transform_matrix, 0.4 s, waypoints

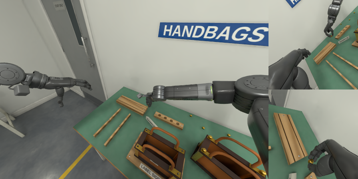R 554 -82 919, 0 0 -100, 99 11 0, 8, tips 15 35 124, 24 58 126, 6 58 125, -10 42 58, -21 41 52. L 419 309 1101, 12 -13 -98, -70 70 -17, 96, tips 16 25 115, 21 -120 115, 4 -120 117, -13 -121 113, -28 -116 93. Base. Camera 96 6 1409, 79 4 -61, 4 -100 0
right matrix: -0.110 0.994 0.004 0.554 0.994 0.110 -0.001 -0.082 -0.002 0.004 -1.000 0.919; gripper: 0.008; thumb: 0.015 0.035 0.124; index: 0.024 0.058 0.126; middle: 0.006 0.058 0.125; ring: -0.010 0.042 0.058; little: -0.021 0.041 0.052
left matrix: -0.708 -0.697 0.118 0.419 -0.706 0.696 -0.128 0.309 0.007 -0.174 -0.985 1.101; gripper: 0.096; thumb: 0.016 0.025 0.115; index: 0.021 -0.120 0.115; middle: 0.004 -0.120 0.117; ring: -0.013 -0.121 0.113; little: -0.028 -0.116 0.093
base: 0.000 0.000 0.000

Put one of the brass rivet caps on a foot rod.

right matrix: -0.217 0.976 -0.002 0.409 0.976 0.217 -0.003 -0.059 -0.002 -0.002 -1.000 0.968; gripper: 0.000; thumb: 0.016 0.043 0.122; index: 0.023 0.054 0.124; middle: 0.006 0.056 0.124; ring: -0.011 0.042 0.058; little: -0.021 0.040 0.053
left matrix: -0.708 -0.697 0.119 0.418 -0.707 0.696 -0.127 0.309 0.006 -0.174 -0.985 1.102; thumb: 0.015 0.026 0.114; middle: 0.004 -0.121 0.117; ring: -0.013 -0.120 0.113; little: -0.028 -0.117 0.093
